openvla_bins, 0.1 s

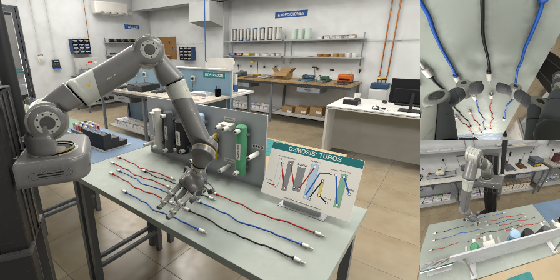R -94 267 1204, -27 84 47, -69 18 -70, 23, tips 0 -24 158, 30 125 157, 0 22 160, -30 125 157. Base. Camera 670, -1 -95 -31

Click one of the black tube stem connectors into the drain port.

128 128 128 128 128 128 38 128 128 128 128 128 128 128 128 128 128 128 128 128 128 128
